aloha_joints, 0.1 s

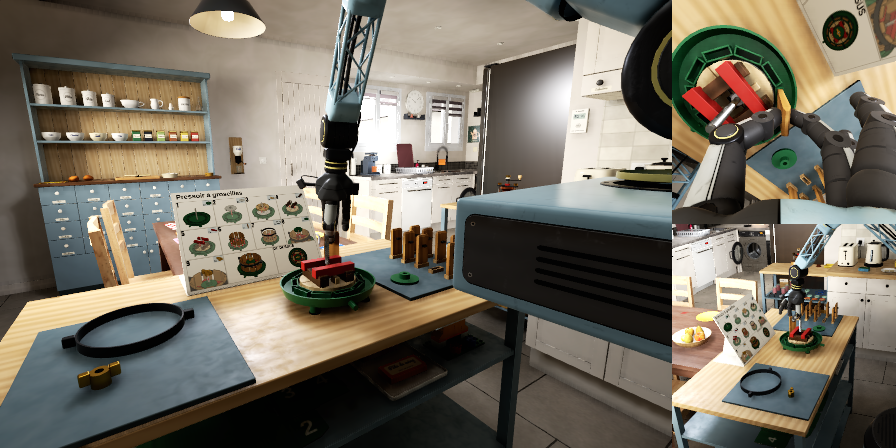R joints -6 42 -14 104 22 27 21, 761 -57 148, 16 -1 -99, 71 -70 12, 3, tips 0 -13 175, 30 94 176, 0 13 177, -30 94 177. Torso joints 611. Camera 8 475 360, 79 -58 -19, -59 -81 -2
[-0.104, 0.739, -0.248, 1.816, 0.381, 0.471, 0.374, 0.02, 0.000, -0.013, 0.175, 0.030, 0.094, 0.176, 0.000, 0.013, 0.177, -0.030, 0.094, 0.177, 0.611]

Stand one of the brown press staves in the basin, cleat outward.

[-0.086, 0.741, -0.231, 1.818, 0.393, 0.461, 0.361, 0.00, 0.000, 0.015, 0.159, 0.030, 0.094, 0.176, 0.000, -0.030, 0.149, -0.030, 0.094, 0.177, 0.611]
